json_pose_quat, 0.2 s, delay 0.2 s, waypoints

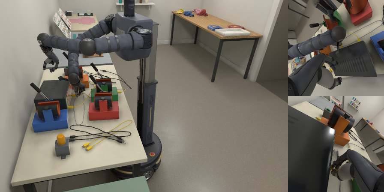R 415 -148 840, 8 -6 -99, -60 -80 0, 4, tips 14 37 125, 24 54 126, 6 57 126, -10 40 66, -21 39 60. L 587 -123 1099, 50 -29 -82, 87 15 47, 28, tips 15 -25 124, 24 -69 126, 6 -68 125, -10 -40 66, -22 -39 60. Base. Camera 737 1316 1711, -45 -72 -52, -86 51 4
{"right": {"position": [0.415, -0.148, 0.840], "rotation": [0.014, 0.947, -0.316, 0.049], "gripper": 0.004, "thumb": [0.014, 0.037, 0.125], "index": [0.024, 0.054, 0.126], "middle": [0.006, 0.057, 0.126], "ring": [-0.010, 0.040, 0.066], "little": [-0.021, 0.039, 0.060]}, "left": {"position": [0.587, -0.123, 1.099], "rotation": [0.295, 0.649, 0.698, 0.064], "gripper": 0.028, "thumb": [0.015, -0.025, 0.124], "index": [0.024, -0.069, 0.126], "middle": [0.006, -0.068, 0.125], "ring": [-0.010, -0.040, 0.066], "little": [-0.022, -0.039, 0.060]}, "base": [0.000, 0.000, 0.000]}

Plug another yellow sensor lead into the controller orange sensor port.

{"right": {"position": [0.420, -0.150, 0.840], "gripper": 0.000, "thumb": [0.015, 0.038, 0.125], "index": [0.024, 0.049, 0.125], "middle": [0.006, 0.051, 0.125]}, "left": {"position": [0.587, -0.123, 1.100], "thumb": [0.015, -0.026, 0.124], "little": [-0.021, -0.039, 0.060]}}
